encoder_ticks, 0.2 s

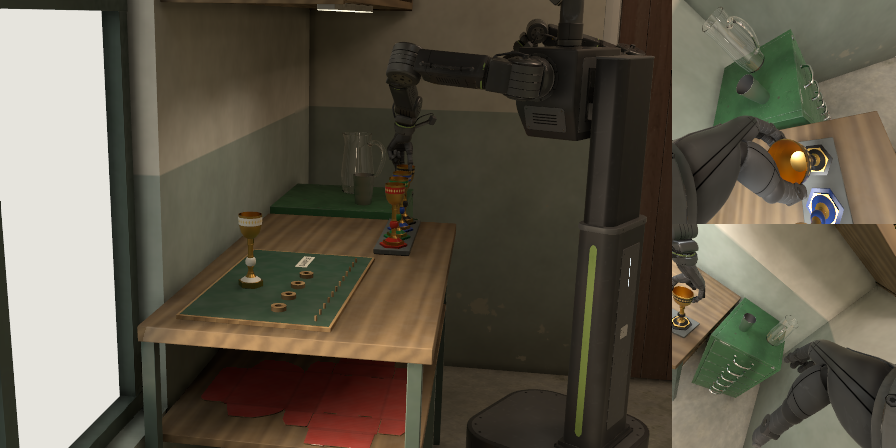R joints 146 87 -125 122 -90 72 -159, 441 -340 1184, 0 0 -100, 97 26 0, 81, tips 13 -10 103, 18 89 104, 3 90 105, -11 90 102, -24 88 86. L joints 98 21 -121 88 87 -49 42, 534 56 945, -30 17 -94, -83 44 35, 51, tips 13 -8 105, 20 -71 105, 5 -71 105, -8 -34 50, -18 -34 45. Torso joints 791. Base. Camera -1011 2184 1394, 63 -74 -23, -76 -65 1
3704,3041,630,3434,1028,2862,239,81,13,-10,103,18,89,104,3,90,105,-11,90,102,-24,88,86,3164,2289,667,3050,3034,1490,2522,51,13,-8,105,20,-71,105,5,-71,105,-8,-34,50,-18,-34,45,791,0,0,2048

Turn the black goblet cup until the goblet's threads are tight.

3705,3041,630,3434,1028,2863,239,81,13,-10,103,18,89,104,3,90,105,-11,90,102,-24,88,86,3102,2307,752,2985,3174,1465,1915,36,12,-16,104,20,-67,105,6,-65,104,-8,-35,49,-18,-35,44,791,0,0,2048
